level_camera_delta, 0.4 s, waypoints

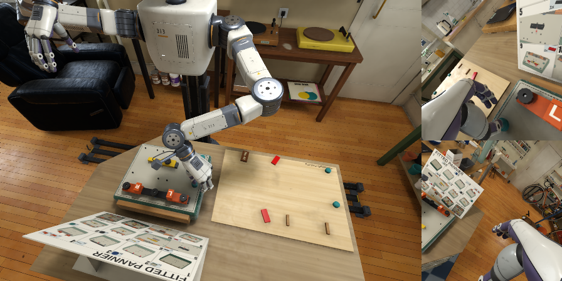R -468 321 594, 0 100 0, -21 0 -98, 96, tips 15 -12 123, 21 106 124, 4 106 125, -13 107 122, -28 104 102. L -48 675 328, -1 100 0, -80 0 60, 29, tips 16 -25 124, 24 -69 125, 6 -70 125, -10 -41 66, -21 -39 59. Base. Camera 772, 0 78 62, 100 1 0

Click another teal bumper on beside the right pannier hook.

R500500498500500500500 L563455495501501498507t500504500i500498500m500498500r500500501l500500499 B500500500
